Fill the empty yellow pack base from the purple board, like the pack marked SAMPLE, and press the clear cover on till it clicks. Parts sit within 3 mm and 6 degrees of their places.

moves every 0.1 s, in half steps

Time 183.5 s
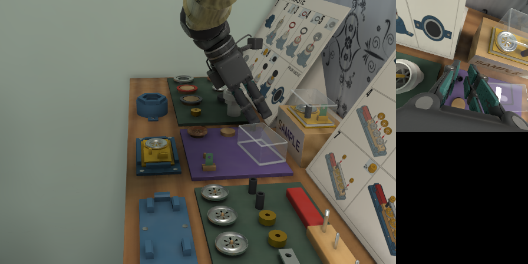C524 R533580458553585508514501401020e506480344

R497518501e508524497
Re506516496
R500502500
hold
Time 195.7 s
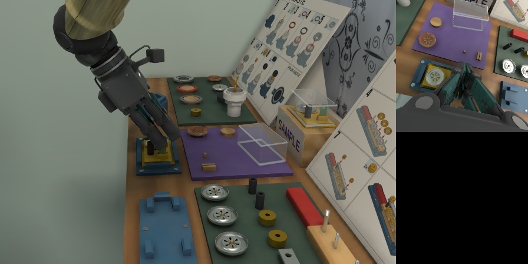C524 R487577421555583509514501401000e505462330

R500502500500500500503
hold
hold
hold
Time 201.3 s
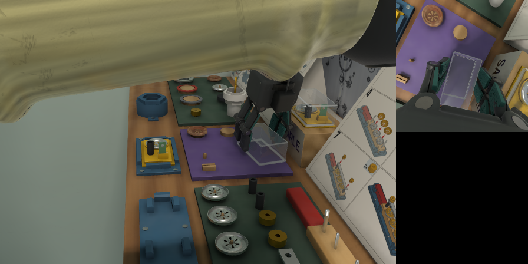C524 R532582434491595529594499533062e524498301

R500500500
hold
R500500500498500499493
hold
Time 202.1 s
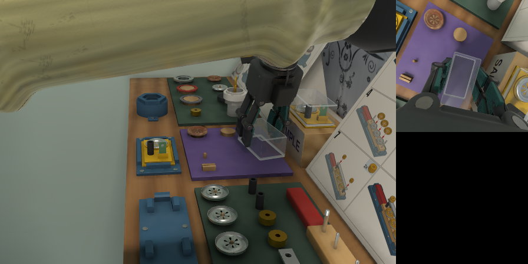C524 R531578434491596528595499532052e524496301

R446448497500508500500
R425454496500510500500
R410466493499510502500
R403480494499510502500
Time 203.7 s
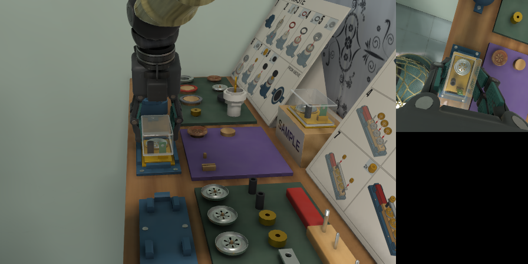C524 R482577431496596529599500514054e517476308

hold
hold
hold
hold
R503506504497502507490
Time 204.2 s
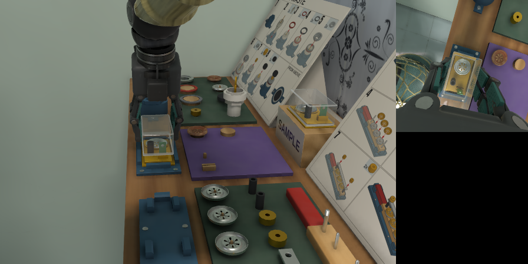C524 R482577431496596529599500514055e517476308

R506512507491500514500
R504514506493500510500
R501512503
R496506498
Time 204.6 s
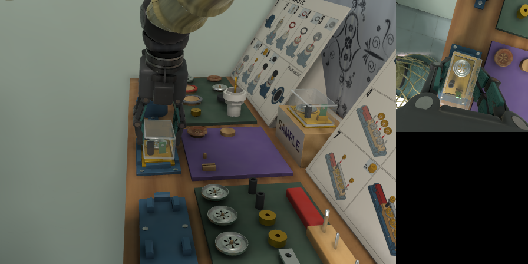C524 R483580432490596525599507513055e519481309

R495504496501500498500
R497504496503500493500
R497506496507500490500
R496506498506500492500
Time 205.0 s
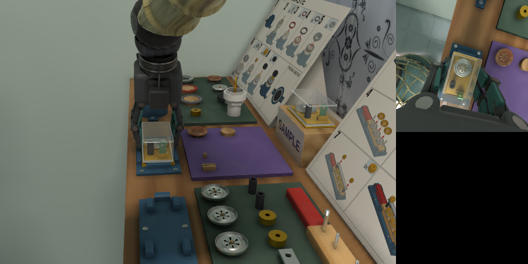C524 R482581431495596529599501514055e518479309

R500506500504500495500
hold
R500502500
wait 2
R500508500
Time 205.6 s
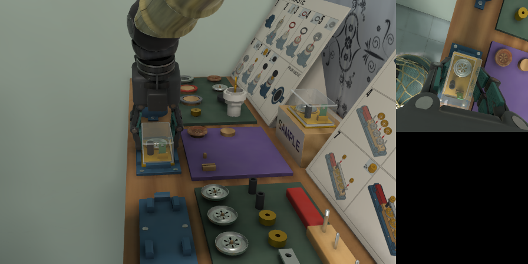C524 R482582431496595530599500514055e518478309

R500514500
R500520500
R500524500
R500526500
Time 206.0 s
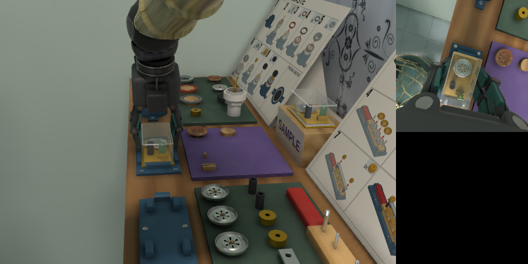C524 R482582431496595531599500514055e518478309

R500524500
R500516500
R500508500
R500500500
R500494500
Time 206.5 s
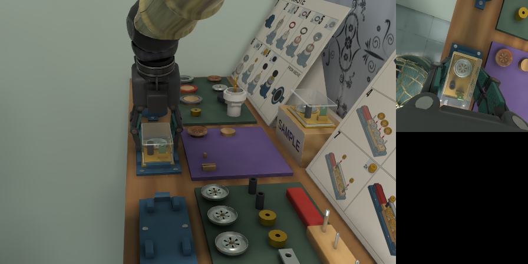C524 R482582431496595531599500514055e518478309

R500492500
hold
hold
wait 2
R500502500
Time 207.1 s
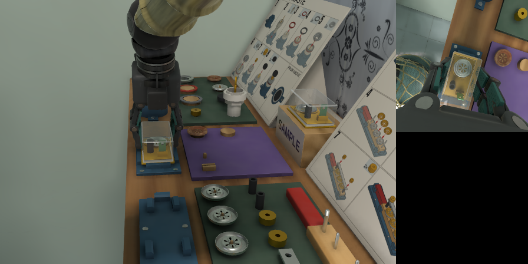C524 R482581431496595530599500514055e518478309

R500506500
R500506500
R500504500
hold
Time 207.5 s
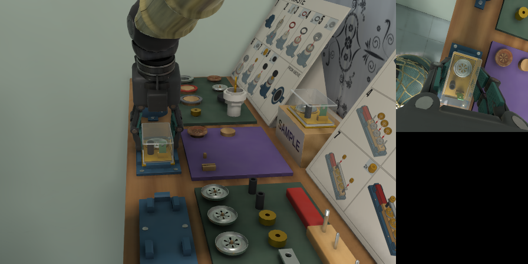C524 R482582431496595530599500514055e518478309

hold
R500502500498500499511
hold
hold
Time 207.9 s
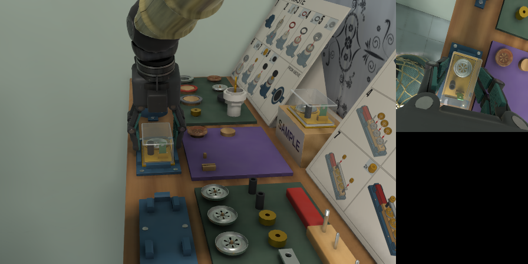C524 R482582431497595530599499514066e518478309

hold
hold
hold
R500480500
R498456499
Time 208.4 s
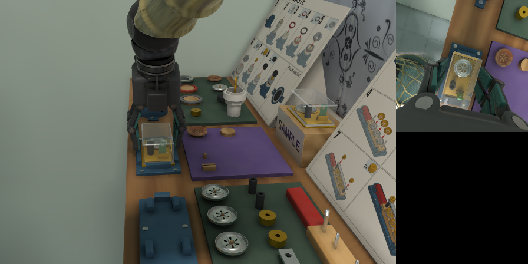C524 R482581431496595530599499514066e518477309

R497432496
R495420491500500500505
R487420476
R475426459499500502511
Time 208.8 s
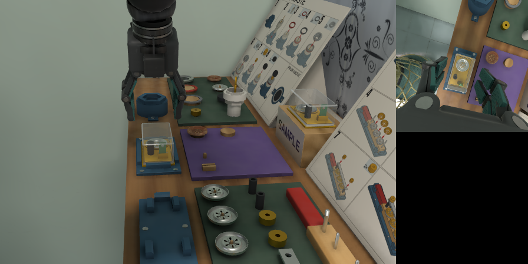C524 R481565429497595530599499514071e516469303

R469436448
R468446445
R475462455
R483474470
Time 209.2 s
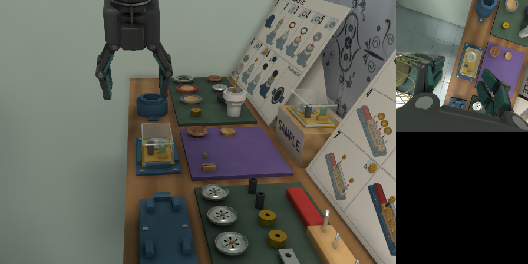C524 R474552418496595530599500513080e513460292

R492488485
hold
hold
hold
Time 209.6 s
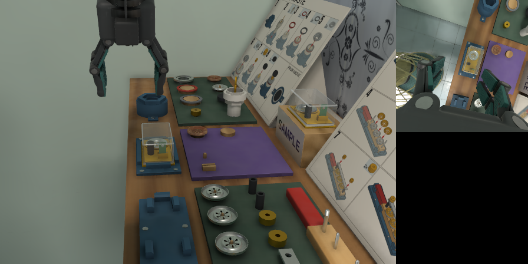C524 R473551416496595530599500514080e513459291

hold
hold
hold
hold
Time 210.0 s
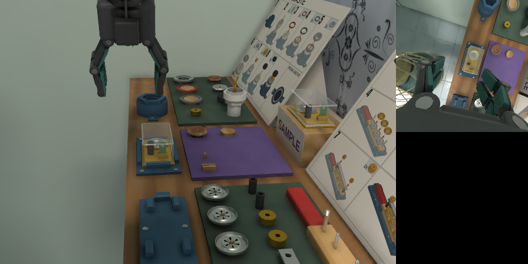C524 R473551416496595529599500514080e513459291

hold
hold
hold
hold
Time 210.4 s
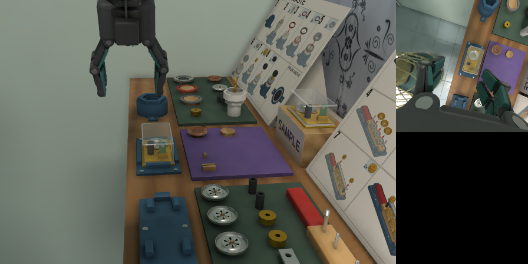C524 R473551416496595529599500514080e513459291

done
